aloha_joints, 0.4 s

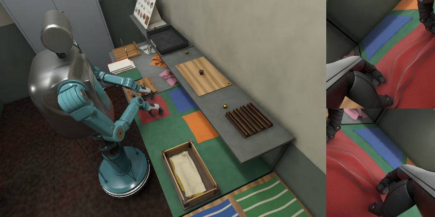R joints 15 4 -52 82 -19 -65 58, 403 -14 19, 0 -1 -100, 100 0 0, 34, tips 16 26 124, 21 75 125, 4 75 125. L joints 8 26 -42 97 -5 -57 50, 403 167 20, 0 0 -100, -100 0 0, 34, tips 15 -24 125, 22 -72 127, 4 -75 125. Torso joints 428. Base. Camera 244 -928 1064, 16 66 -73, 93 -36 -12
[0.141, 0.450, -0.732, 1.697, -0.089, -1.001, 0.881, 0.36, 0.015, -0.024, 0.125, 0.022, -0.072, 0.127, 0.004, -0.075, 0.125, 0.259, 0.064, -0.904, 1.439, -0.335, -1.138, 1.007, 0.35, 0.016, 0.026, 0.124, 0.021, 0.075, 0.125, 0.004, 0.075, 0.125, 0.428, 0.000, 0.000, 0.000]

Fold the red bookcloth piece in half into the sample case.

[0.143, 0.462, -0.730, 1.733, -0.076, -1.030, 0.877, 0.54, 0.015, -0.014, 0.124, 0.021, -0.080, 0.126, 0.004, -0.081, 0.125, 0.258, 0.069, -0.901, 1.479, -0.326, -1.170, 0.991, 0.54, 0.015, 0.013, 0.124, 0.021, 0.080, 0.125, 0.005, 0.080, 0.125, 0.428, 0.000, 0.000, 0.000]
